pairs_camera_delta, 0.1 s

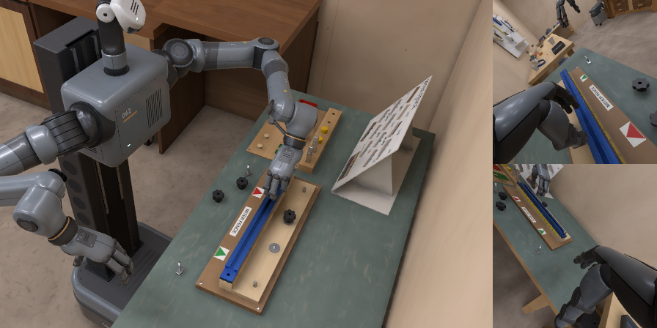R -329 232 1161, -6 71 70, 99 11 -2, 96, tips 17 -13 122, 29 106 123, 6 107 125, -18 107 121. L 86 66 1474, -5 71 70, 44 -61 65, 47, tips 17 -15 123, 26 -79 125, 6 -79 124, -13 -40 67. Camera 1179, 6 -71 -70

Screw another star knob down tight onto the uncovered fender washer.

R: position x=+0 y=+0 z=+0 rotation rx=+0.0 ry=+0.0 rz=-0.1 thumb thumb_x=+0 thumb_y=+0 thumb_z=+0 index index_x=+0 index_y=+0 index_z=+0 middle middle_x=+0 middle_y=+0 middle_z=+0 ring ring_x=+0 ring_y=+0 ring_z=+0 | L: position x=-27 y=-23 z=+22 rotation rx=-0.2 ry=+6.7 rz=+7.4 grip=-1 thumb thumb_x=+0 thumb_y=+0 thumb_z=+0 index index_x=+0 index_y=+0 index_z=+0 middle middle_x=+0 middle_y=+0 middle_z=+0 ring ring_x=+0 ring_y=+0 ring_z=-1
